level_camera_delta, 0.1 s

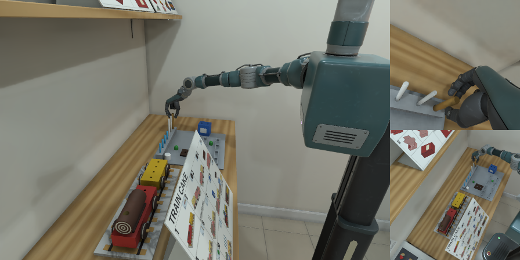R -112 498 1236, -1 100 0, -92 0 39, 18, tips 15 30 125, 24 64 125, 6 63 125, -10 41 66, -21 39 60. Base. Camera 615, 1 43 90, 100 -3 0

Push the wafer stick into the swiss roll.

R500500500500500500492t500505500i500497501m500495500r500500499l500500499 B500500500
